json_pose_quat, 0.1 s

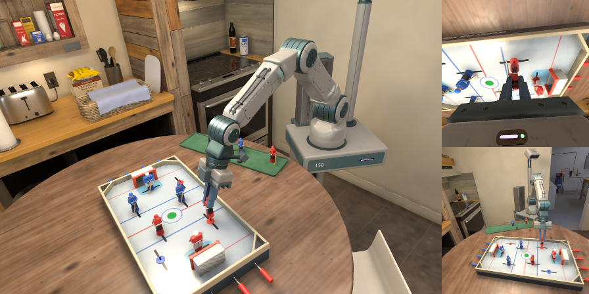R 478 -526 1080, 17 -29 -94, 87 49 1, 13. Base. Camera 1148 -494 1677, -85 3 -52, 8 99 -8
{"arm": {"position": [0.478, -0.526, 1.080], "rotation": [0.151, 0.499, 0.849, -0.084], "gripper": 0.013}, "base": [0.000, 0.000, 0.000]}

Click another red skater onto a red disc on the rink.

{"arm": {"position": [0.478, -0.527, 1.078], "gripper": 0.000}}
